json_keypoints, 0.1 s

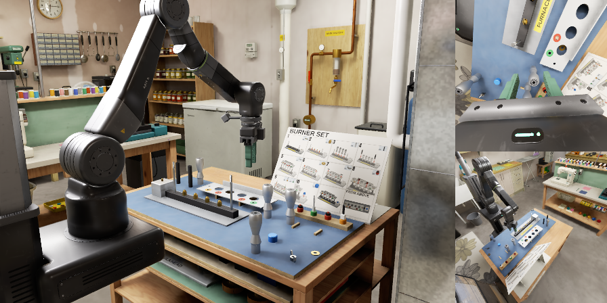R 578 -66 207, -1 0 -100, 89 45 0, 48. Base. Camera -365 -853 524, 71 67 -22, 68 -73 -2
{"arm": {"points": [578.9, -66.3, 326.6, 547.6, -81.3, 206.7, 608.8, -50.7, 206.5]}, "base": [0.0, 0.0, 0.000]}

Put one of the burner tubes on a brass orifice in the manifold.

{"arm": {"points": [599.3, -101.1, 303.7, 567.8, -115.9, 183.8, 629.2, -85.8, 183.5]}}
